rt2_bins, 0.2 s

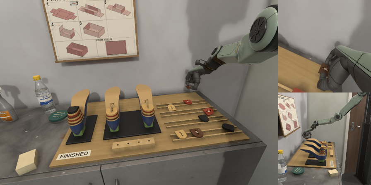R 680 -348 71, 10 24 -97, 92 -40 0, 22, tips 23 27 129, 23 83 131, 8 52 81, -14 50 72. Base. Camera 144 282 423, 80 -41 -43, -47 -88 -5

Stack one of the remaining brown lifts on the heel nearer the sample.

0 128 128 141 128 128 128 241 128 128 128 128 128 128 128 128 126 128 128 127 128 128 128
